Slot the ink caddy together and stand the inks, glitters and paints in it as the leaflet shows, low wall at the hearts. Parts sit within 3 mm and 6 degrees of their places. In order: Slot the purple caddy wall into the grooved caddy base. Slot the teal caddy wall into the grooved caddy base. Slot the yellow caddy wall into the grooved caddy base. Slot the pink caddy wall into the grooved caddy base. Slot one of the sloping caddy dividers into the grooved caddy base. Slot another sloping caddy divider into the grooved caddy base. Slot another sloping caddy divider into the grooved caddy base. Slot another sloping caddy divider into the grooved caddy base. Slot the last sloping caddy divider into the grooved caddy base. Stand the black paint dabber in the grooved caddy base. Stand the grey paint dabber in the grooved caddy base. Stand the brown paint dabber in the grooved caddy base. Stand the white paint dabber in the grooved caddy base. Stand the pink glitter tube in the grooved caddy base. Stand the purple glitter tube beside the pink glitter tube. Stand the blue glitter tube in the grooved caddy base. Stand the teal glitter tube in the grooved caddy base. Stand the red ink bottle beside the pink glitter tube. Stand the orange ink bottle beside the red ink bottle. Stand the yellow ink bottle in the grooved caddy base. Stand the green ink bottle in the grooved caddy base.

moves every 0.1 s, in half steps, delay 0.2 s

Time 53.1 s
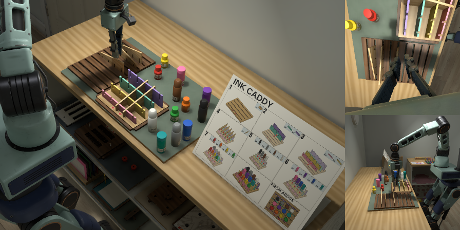C546 R458748580500600499447500415014e395645530

R486532527502520501500
hold
R501502503
hold
hold
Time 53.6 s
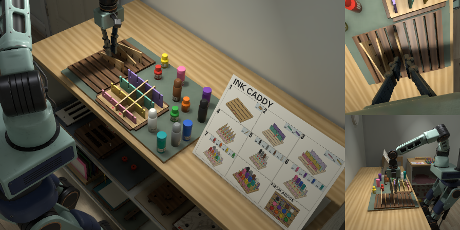C546 R453756589500600500427499431014e394652534

R500510500503500499500
R498522499
R498532499
R500536500
R502532501
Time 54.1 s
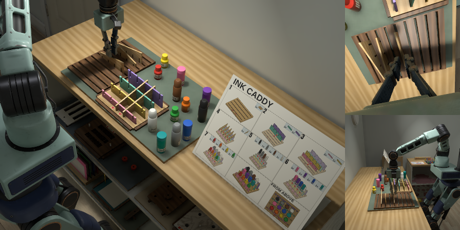C546 R453759589500600501427501431014e394653534

R500522500
R498512499
hold
hold
R500500500500500500486
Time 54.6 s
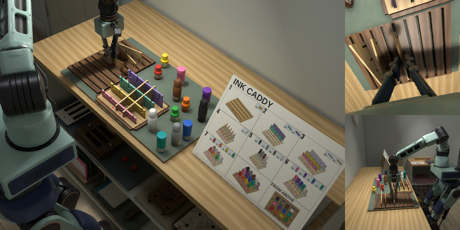C546 R453765589500600501427501431014e395656536

hold
hold
hold
hold
hold
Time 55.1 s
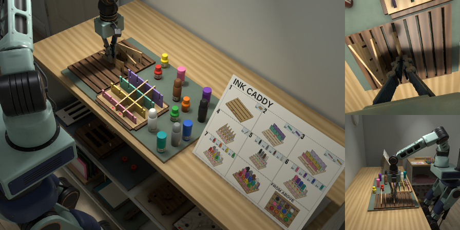C546 R453765589500600501427501431004e395656536

R501470498e494490493
R504442495500496500500
R512424479500486500500
R522422459500474500500
R535436436500458500500
R542458422498446499500e522440464
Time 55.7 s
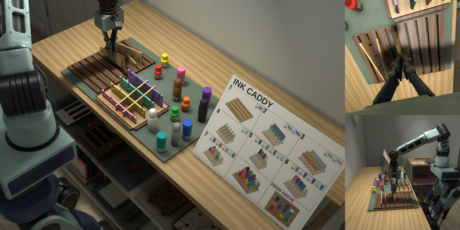C546 R455753586500600501433501426004e395645530

R549474416498442499500e530448466
R550484412498440499500e537450465
R550490408498440499500e542452462
R549492410498440499500e544456463
R548492411498440499500e545460461
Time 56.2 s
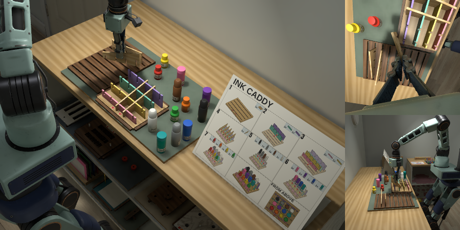C546 R467743564500600502479502402004e403629519

R550492412498440499500
R551492410498440499500
R551492410498440499500
R548496413498440499500
R546504417498442499500
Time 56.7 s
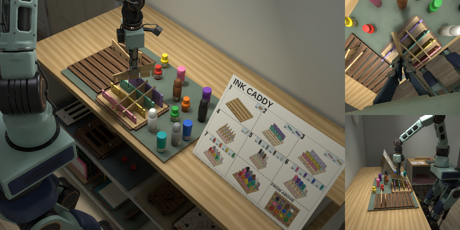C546 R481741539500600502535502406004e417619506

R538516433498458499500e536494484
R526524454498474499500e526504499
R512518479499486497500e514504503
R502506494
hold
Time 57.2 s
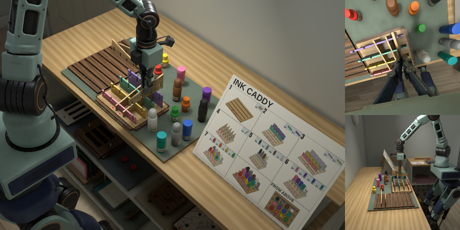C546 R491744521500600501569501427004e427617502

hold
hold
R500500500
R500502500
R501508498501502503500
R501514498
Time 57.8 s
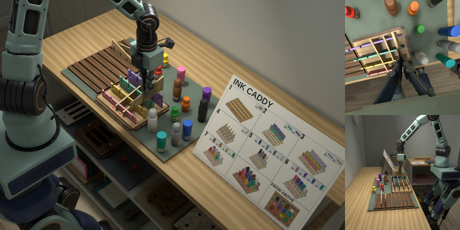C546 R491745521501600501569500428004e427617502

R502522501499500502500
R500530500
R500538500500500500500
R501536498
R498532499
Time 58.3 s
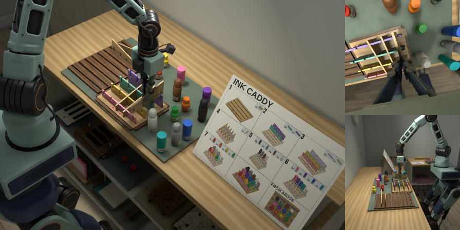C546 R491752521499600501569501427004e431620506

R500526500
R500522500
R500520500
R500520500
R500518500
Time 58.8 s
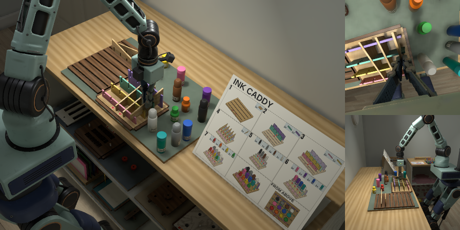C546 R491759521500600501569501427004e434623509

R500514500
R500510500
hold
hold
R500502500500500500510
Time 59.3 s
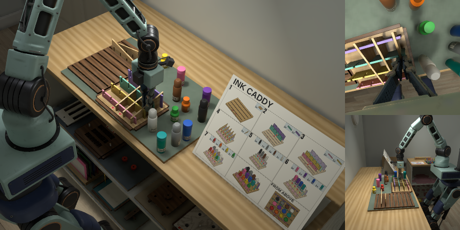C546 R491762521500600501569501427004e436625510

R500502500500500500508
hold
hold
R500484500e485494499
R500454500
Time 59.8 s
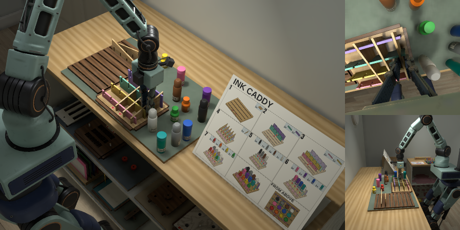C546 R491762521500600501569501427014e436625510

R499426504
R496408509
R491414531500488500500
R481432557500466500500
R474460580498452499500
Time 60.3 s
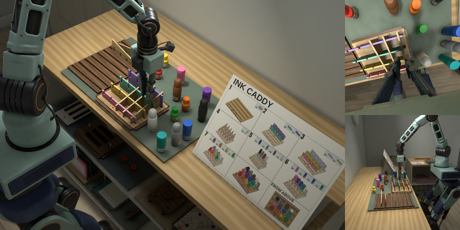C546 R490743524500600502571501430014e426617502

R469488593498446499500e484512526
R467510599500444500500e491522540
R467520599500442500500e498528540
R468522595500444500500e500530539
R468522597502444501500e502530539
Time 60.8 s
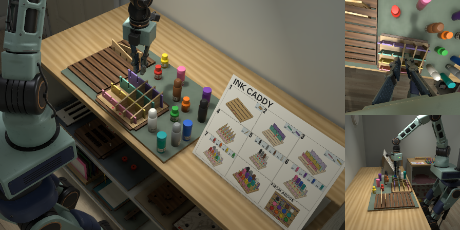C546 R482740548500600500596500473014e422620507

R468522595502444501500e504532540
R468522595502444501500
R468522595502446501500
R468522597502446501500
R468524595503444499500
